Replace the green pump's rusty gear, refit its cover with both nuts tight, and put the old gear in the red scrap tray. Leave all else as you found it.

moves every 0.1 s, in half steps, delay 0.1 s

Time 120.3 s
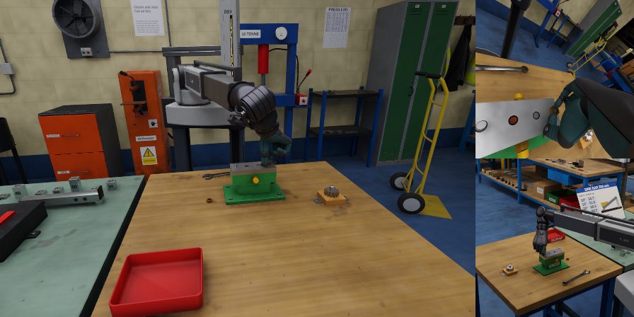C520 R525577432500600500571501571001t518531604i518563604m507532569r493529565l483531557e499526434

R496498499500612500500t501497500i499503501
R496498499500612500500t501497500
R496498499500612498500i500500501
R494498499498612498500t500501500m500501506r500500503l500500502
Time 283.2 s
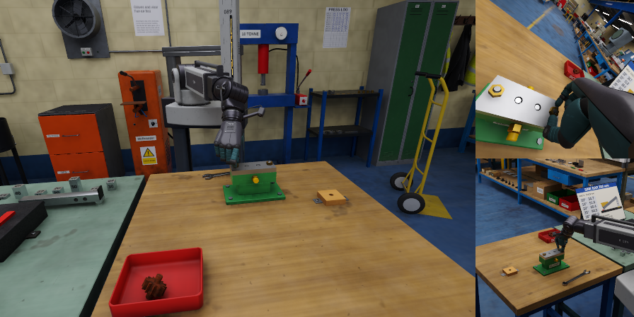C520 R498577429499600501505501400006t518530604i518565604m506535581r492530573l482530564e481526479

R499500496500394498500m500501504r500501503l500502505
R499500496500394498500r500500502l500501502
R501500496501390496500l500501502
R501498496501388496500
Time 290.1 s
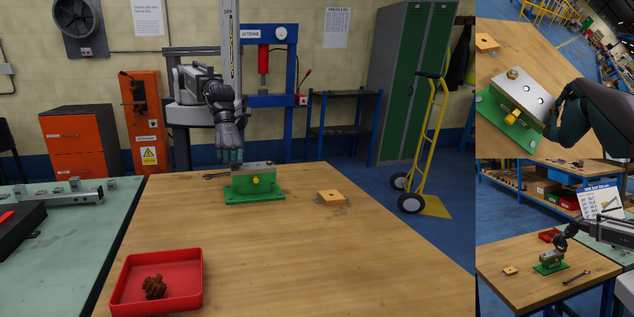C520 R498578429500600499524499403006t518530604i518565604m506536587r492531578l481532570e479527479

R498504500502500500500i499500501
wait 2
Rt500504499i500497500
Rt500505500i501496500
hold
Rt500499500i500496500
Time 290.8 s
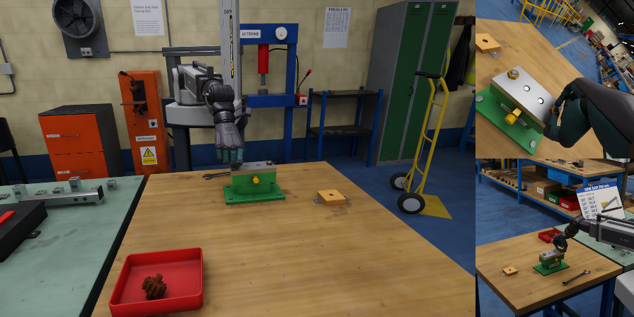C520 R498578429500600499524500403002t517532604i518563604m506536587r492531578l481532570e479527479

Ri500496500
Rt500503497i500496498
Rt501514493i502489493m500499496r500499496l501500497
Rt503522488i504482488m500498496l502499496
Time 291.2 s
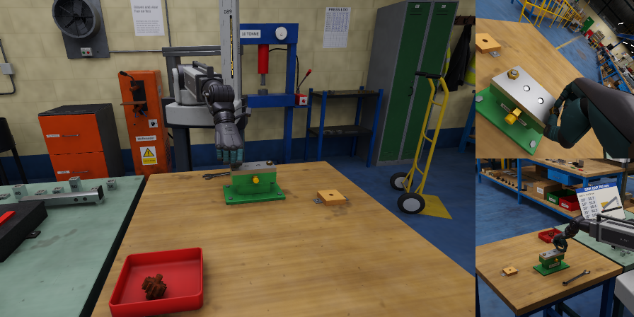C520 R498578429500600500524500403001t518532604i519561604m506536586r492531578l481532570e479527479

R498502498500504500500t503522487i504481487m500498496r500499496
R497502497500510500500t503524486i504480486m500498496r500499496l502500496
R497504497500518500500t503524485i504481486m500498496r500499496l502500496
R498504500500528500500t503524484i504482487m500499496r500499496l501500496
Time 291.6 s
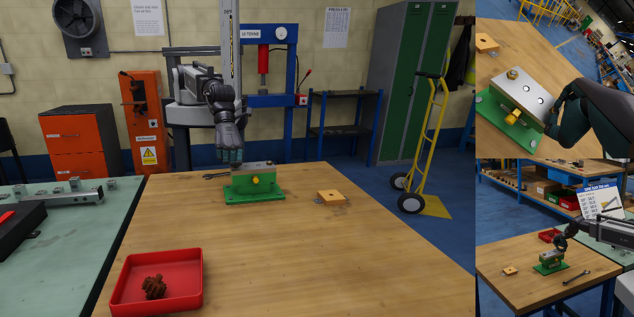C520 R498578429500600500519500402000t518533605i520559603m506534581r492530573l483531565e480526479

R498506500500536500500t503524483m500499496r500499496l501499496
R498506500500546500500m501499496r500499496l500499496
R496506499500552500500m501499496r500499496
R497506497500552500500m500499496r500499496l500500498
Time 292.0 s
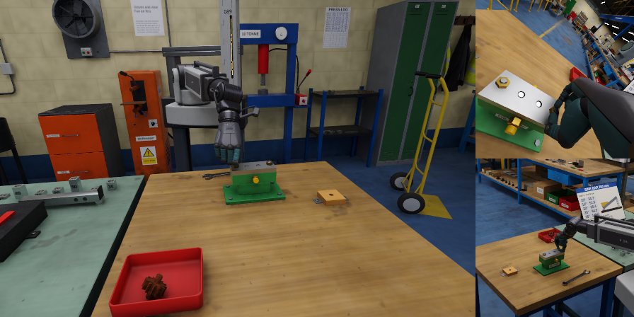C520 R498578429500600500491500400000t518534605i519559603m507532576r492529568l483530559e487526480

R497506497500552500500
R496506499500552500500m500500497r500500497l501501499
R496506499500554500500
R496506499502554500500
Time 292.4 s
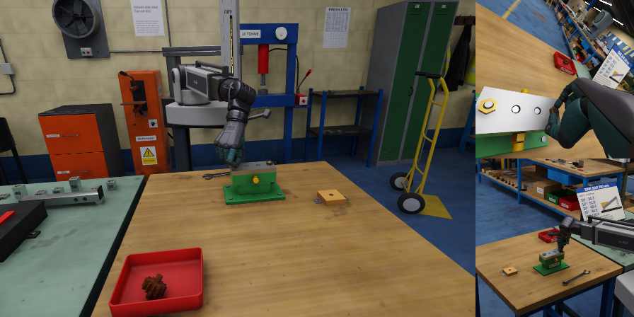C520 R498578429501600500455500411000t517534605i519559603m507532572r492528566l483531557e496526478

R496506499502554500500t504523482m500500498r500501498
R496506499500554500500
R494506499500550502500
R494506501500542502500
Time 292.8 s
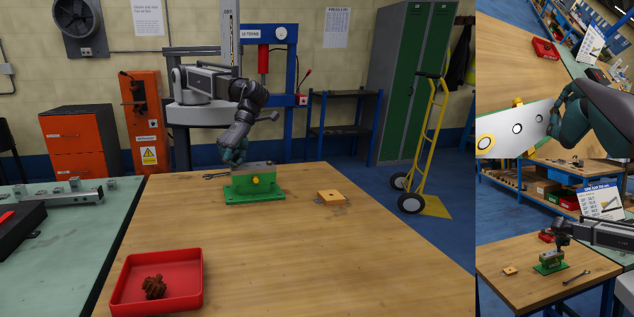C520 R498578429501600500425500433000t514534605i519560603m507532570r493529565l483531557e504526472

R494506501500534500500
R492506500502528500500
R491506502502520500500t509523481i504480486r499500498
R491506502500514500500
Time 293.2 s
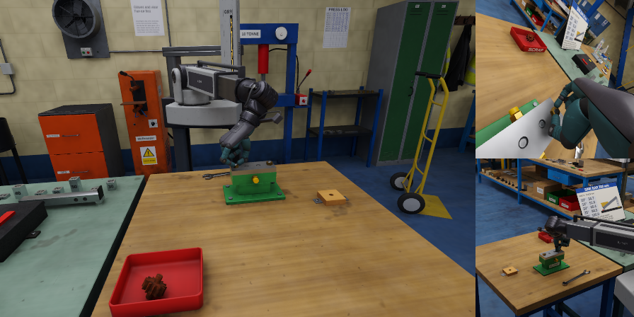C520 R499578429500600500413500450000t511535605i519560604m507532570r493529565l483531557e507526468

R491506502500510500500
R491506502500508500500t511524480
hold
hold
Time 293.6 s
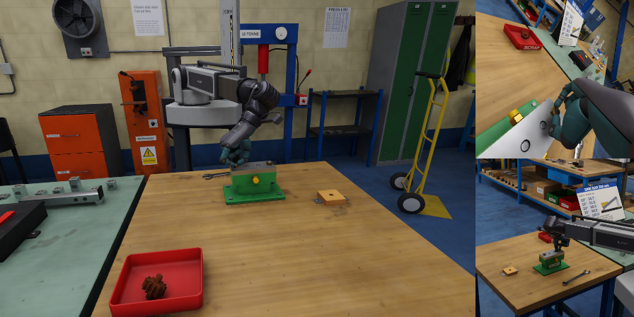C520 R499578429500600500411500454000t511535606i520560604m507532570r492529564l483531557e508526467

Rt509519487i502485491r500500499
Rt503506497i500495498l500500501
Rt500499500i500501500r499500500l500500499
Rr499500500l501500500
Rt499499500i500502501r500500499l501500500
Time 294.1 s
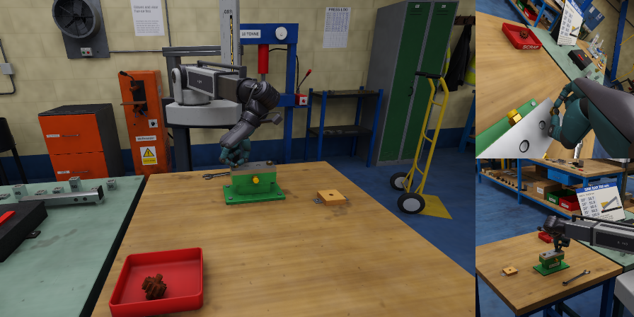C520 R498578430500600500411500454000t512533606i520561603m507532570r492529565l483531556e508527467

Rt500499500i500502501r501500500
Rt499496501i499504501
Rt501492500i499508501m500501506r500500503l500500505
Rt502488499i498510501m500502509
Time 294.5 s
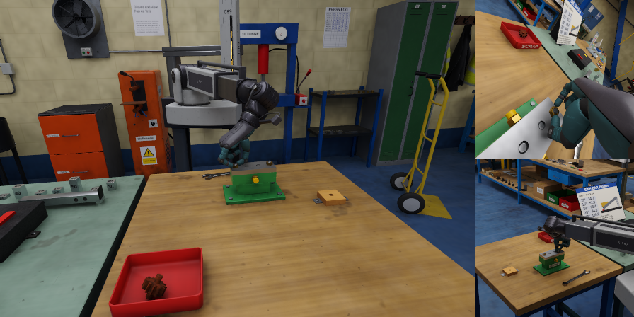C520 R498578430500600500411500455004t511531605i519566605m507532571r493529566l483531557e508527467

Rt504485500i498510501m499502509r499502509l499501509
Rt505483501i498510501m499503509l500500505
Rt504485501i498507501m499502508r499501505l500500506
Rt504488499m500502506r500501503l500500505
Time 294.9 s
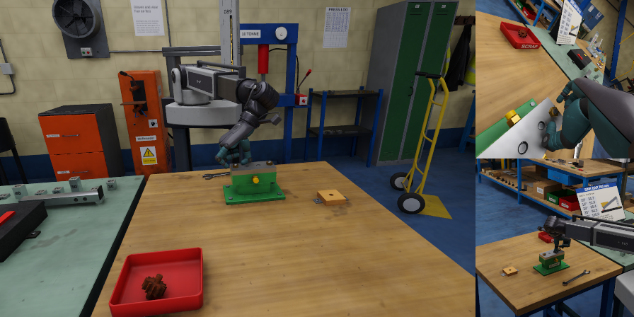C520 R497578430500600500411500455026t515516607i517578606m506535583r492530574l483531565e507526467

Rr500501503
hold
R500504498t503494498l500501502
R500496498r500500501
R500484498498500502500t503496497
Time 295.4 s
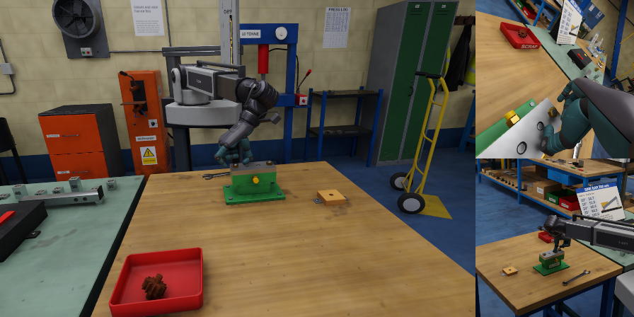C520 R498577430501600500411501455031t517512608i516580606m506536586r492531578l482531569e508526467

R503468497492496498500t500500498l500501501
R515452489476488486500t498503498l500501501
R529440482459478474500t498504499
R540436476445470463500t498503499
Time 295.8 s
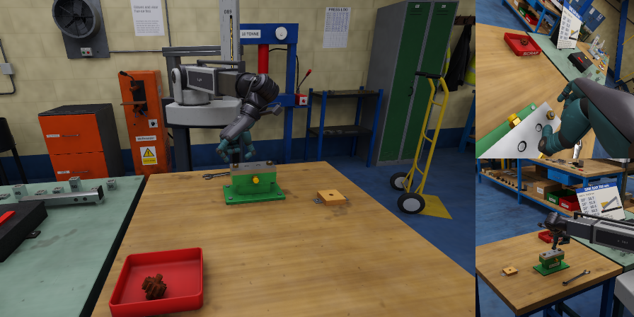C520 R501569428507599489414501450029t517514608i516580606m506536586r492531578l482532570e505519474

R547438472437464453500
R547444474443466454500
R542450477454472459500
R533462481468480468500
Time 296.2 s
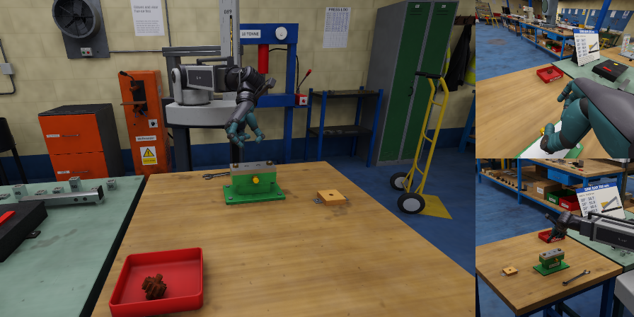C520 R512556421542580457428500430027t516516607i516580606m506536586r492531578l482532570e495519487

R522474486480488479500
R514484491489494487500
R508490494495496493500
hold
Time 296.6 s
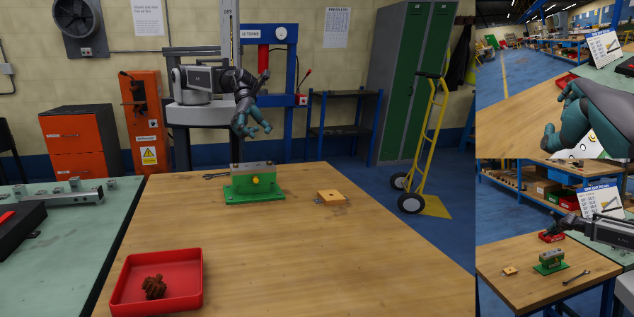C520 R517550419555568451434500425027t516516607i516580606m506536586r492531578l482532570e493519487

hold
hold
hold
hold
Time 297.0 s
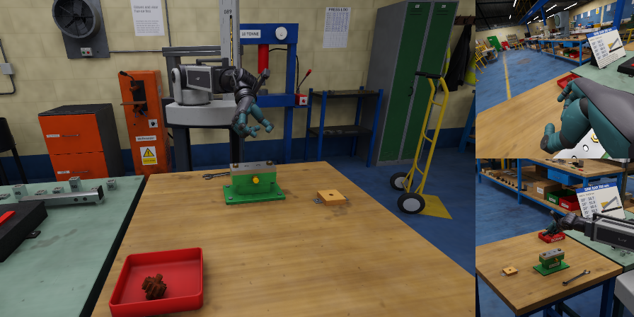C520 R518550419556567452435500424027t516516607i516580606m506536586r492531578l482532570e493519487

hold
hold
hold
hold
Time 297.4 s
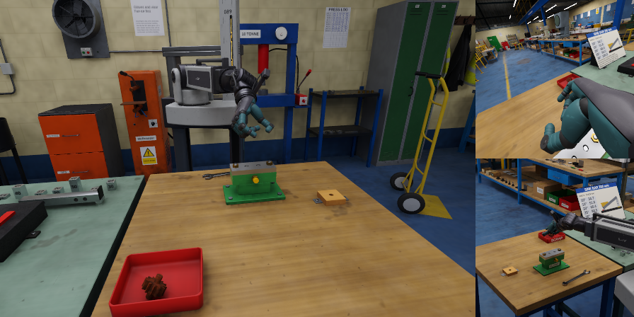C520 R518550419556567452435500424027t516516607i516580606m506536586r492531578l482532570e493519487

hold
hold
hold
hold
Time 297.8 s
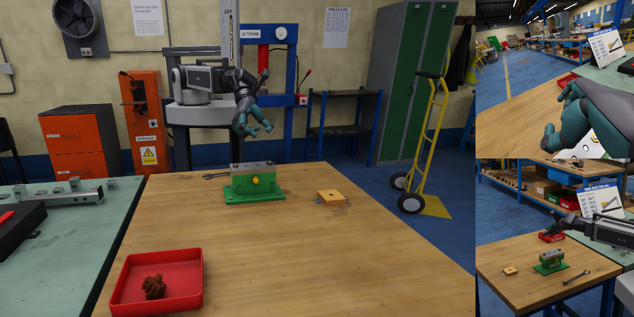C520 R518550419556567452435500424027t516516607i516580606m506536586r492531578l482532570e493519487

done
